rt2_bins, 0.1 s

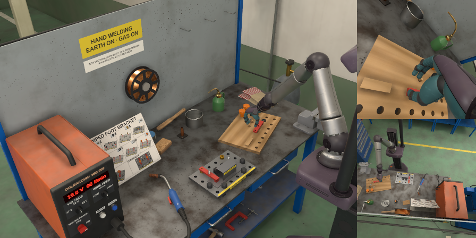R 578 -84 108, -2 -9 -100, 100 2 -2, 34, tips 15 22 124, 23 71 125, 7 72 125, -10 40 66, -21 39 60. Base. Camera -436 1335 1332, 63 -54 -57, -67 -74 -5

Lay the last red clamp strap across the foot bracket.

0 129 118 126 129 127 140 165 128 128 128 128 128 128 128 128 128 128 128 128 128 128 128 128 128 128
